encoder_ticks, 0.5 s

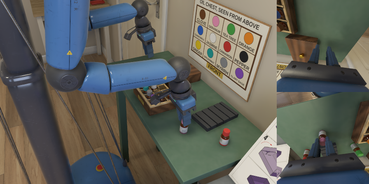R joints 2 -19 105 0 -74 -2, 356 -223 62, 21 0 -98, 0 100 0, 21. L joints -4 -12 108 -1 -84 4, 409 199 112, 21 0 -98, -1 100 0, 25. Torso joints 831. Base. Camera -34 -762 657, 30 75 -59, 92 -38 -1
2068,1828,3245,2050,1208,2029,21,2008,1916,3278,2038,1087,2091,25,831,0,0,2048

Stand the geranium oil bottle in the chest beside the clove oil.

2066,1821,3306,2049,1155,2030,0,2008,1915,3278,2039,1088,2091,25,831,0,0,2048
